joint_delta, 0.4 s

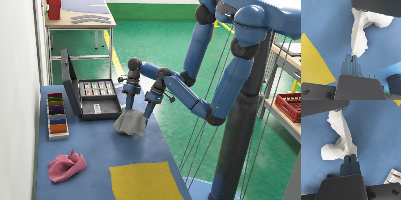R joints -5 3 113 19 -104 -124, 470 -113 144, 15 33 -93, 68 65 34, 2. L joints -50 4 111 -22 -107 -6, 393 -31 145, 35 14 -93, -68 -65 -35, 2. Torso joints 745. Base. Camera 792 1426 1102, -23 -83 -50, -97 23 8

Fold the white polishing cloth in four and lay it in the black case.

R437569366437519520498 L598499453593547469498 B500500500
